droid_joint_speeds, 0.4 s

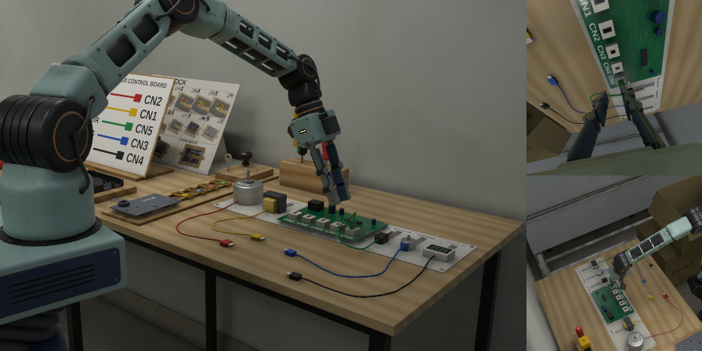R joints -27 56 -28 68 -2 58 91, 668 10 104, 9 -40 -91, 98 17 2, 28. Torso joints 343. Base. Camera -273 -865 496, 62 74 -27, 77 -64 1

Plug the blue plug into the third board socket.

[0.70, -0.51, 0.51, 0.46, 0.64, -0.02, -0.73, 0.78, 0.000, 0.000, 0.000, 0.000]
